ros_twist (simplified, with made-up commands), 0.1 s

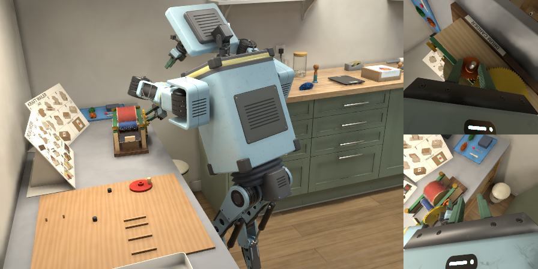R 651 -79 1187, 60 30 -74, 44 -90 0, 29. L 631 99 932, 68 50 -54, -73 36 -58, 36. Base. Camera -1204 1137 1620, 74 -57 -36, -62 -78 -4

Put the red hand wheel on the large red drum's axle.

right_twist: {linear: {x: 0.000, y: 0.000, z: 0.000}, angular: {x: 0.00, y: 0.00, z: 0.00}}
right_gripper: {position: 0.029}
left_twist: {linear: {x: -0.078, y: -0.088, z: 0.006}, angular: {x: 0.00, y: 0.00, z: 0.00}}
left_gripper: {position: 0.036}
cmd_vel: {linear: {x: 0.000, y: 0.000}, angular: {z: 0.00}}
